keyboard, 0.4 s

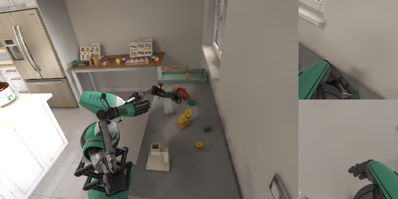R -115 519 800, 58 20 79, 81 -21 -54, 96, tips 15 -12 123, 21 106 124, 4 106 125, -13 107 122, -28 104 102. L 151 741 1083, 53 54 -65, -80 5 -60, 0, tips 15 -37 123, 16 -54 124, 6 -44 74, -10 -40 66, -22 -39 59. Base. Camera 992, -6 54 84, 99 12 0

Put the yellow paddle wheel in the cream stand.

L> d34 f62 s64 i2 e8 j2 z2
